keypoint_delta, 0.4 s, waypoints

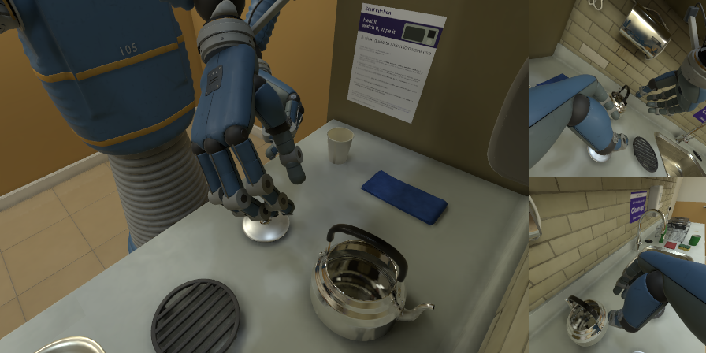R 15 322 344, 47 86 -21, -42 1 -91, 46, tips 27 39 197, 37 111 200, 7 111 200, -22 111 194. L -37 379 537, -36 38 -85, -92 -1 38, 26, tips 26 -39 198, 27 -111 200, 11 -70 120, -18 -65 107. Camera 563, -4 66 75, 100 6 0

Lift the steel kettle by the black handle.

R564524493529478465495491477t500500500i500499500m500500500r500500500 L465552512585557497583556531t500499499i500500500m500500500r500500500
